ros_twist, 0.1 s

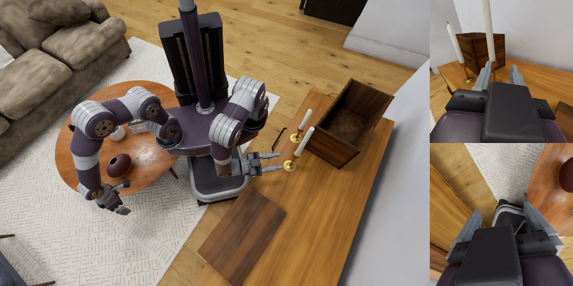R 291 -439 79, 0 -1 -100, -87 -49 1, 94. L 286 251 154, 11 99 5, 97 -9 -22, 42. Camera 586 0 974, -48 2 -88, 19 98 -9

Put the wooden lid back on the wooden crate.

right_twist: {linear: {x: 0.000, y: 0.000, z: 0.000}, angular: {x: 0.00, y: 0.00, z: 0.00}}
right_gripper: {position: 0.094}
left_twist: {linear: {x: 0.053, y: -0.152, z: -0.051}, angular: {x: 0.19, y: 0.61, z: -0.24}}
left_gripper: {position: 0.042}
